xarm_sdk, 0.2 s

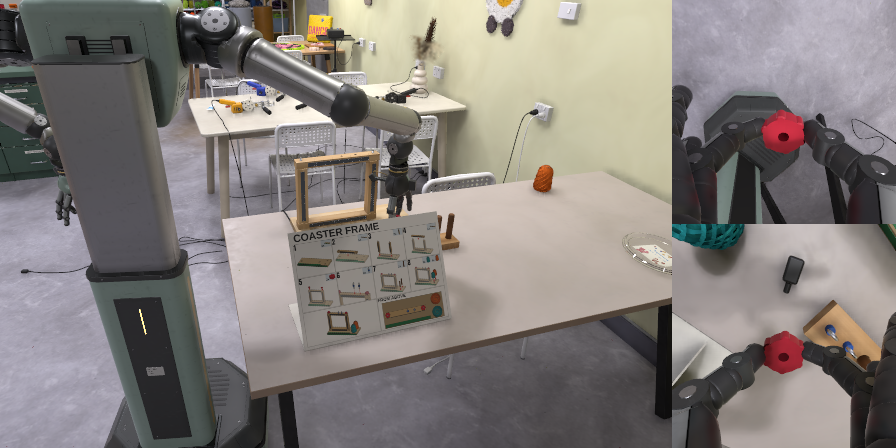R 145 -719 899, -1 -1 -100, 86 -50 0, 26, tips 0 -23 145, 23 86 142, 0 20 146, -23 78 145. L 304 296 886, 21 -2 -98, 70 -70 16, 25, tips 0 23 144, 23 -78 145, 0 -20 146, -23 -78 145. Base. Camera -1122 -410 1594, 87 -8 -49, -9 -100 1
right.set_servo_cartesian([145.1, -718.9, 899.4, -179.9, 0.8, 59.8])
right.set_gripper_position(174)
right.move_thumb(0.0, -23.4, 144.5)
right.move_index(23.0, 86.5, 141.7)
right.move_middle(0.0, 20.1, 145.9)
right.move_ring(-23.0, 78.1, 144.6)
left.set_servo_cartesian([304.4, 296.1, 885.6, 170.5, -7.9, 46.5])
left.set_gripper_position(172)
left.move_thumb(0.0, 22.7, 144.4)
left.move_index(23.0, -77.8, 145.4)
left.move_middle(0.0, -20.5, 145.9)
left.move_ring(-23.0, -77.8, 145.1)
base.move(0.0, 0.0, 0.0)

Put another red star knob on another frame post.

right.set_servo_cartesian([165.9, -715.6, 921.7, -179.4, 0.4, 85.8])
right.set_gripper_position(73)
right.move_thumb(0.0, -15.0, 141.7)
right.move_index(23.0, 88.7, 140.2)
right.move_middle(0.0, 8.4, 142.1)
right.move_ring(-23.0, 78.4, 144.6)
left.set_servo_cartesian([304.3, 296.1, 885.8, 170.4, -7.8, 46.5])
left.set_gripper_position(72)
left.move_thumb(0.0, 15.3, 142.0)
left.move_index(23.0, -78.4, 145.0)
left.move_middle(0.0, -8.2, 141.9)
left.move_ring(-23.0, -77.7, 145.2)
base.move(-0.1, 0.0, 0.0)
